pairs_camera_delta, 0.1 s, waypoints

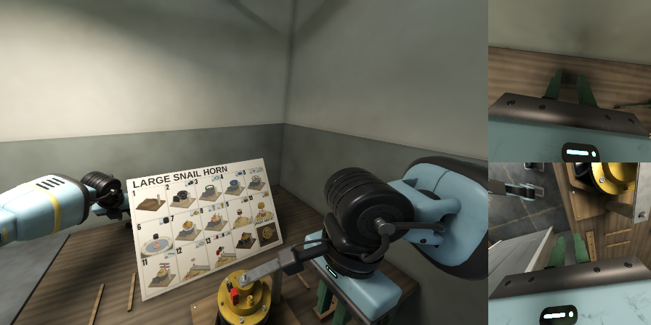R 139 244 279, 0 94 34, -39 -32 86, 18. L -442 199 649, -18 63 75, 95 -10 30, 30. Base. Camera 465, 0 -94 -34

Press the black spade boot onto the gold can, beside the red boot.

R: position x=+0 y=+0 z=+0 rotation rx=-0.1 ry=-0.3 rz=+0.7 | L: position x=-1 y=+23 z=+7 rotation rx=+0.1 ry=+2.1 rz=+0.8 | base forward=+0 left=+0 turn_left=+0.0
